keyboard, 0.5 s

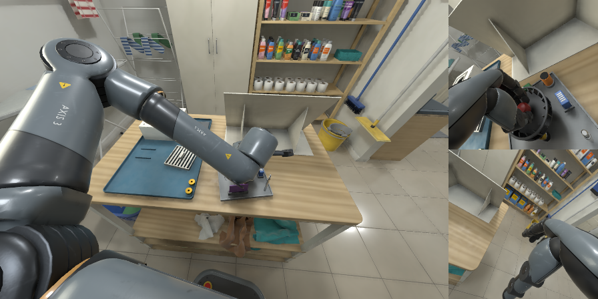R 488 141 133, 0 100 1, 25 -1 97, 96, tips 17 -13 122, 29 106 123, 6 107 125, -18 107 121. L 76 429 349, 1 100 0, 17 0 -99, 16, tips 18 -31 123, 25 -62 124, 6 -65 123, -13 -41 62. Base. Head 15 45. Camera 512, 0 71 70, 100 0 0

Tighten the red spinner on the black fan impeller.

L> e14 x16 thumb -1 2 2 index 0 -1 0 middle 0 0 1 ring 0 0 -4
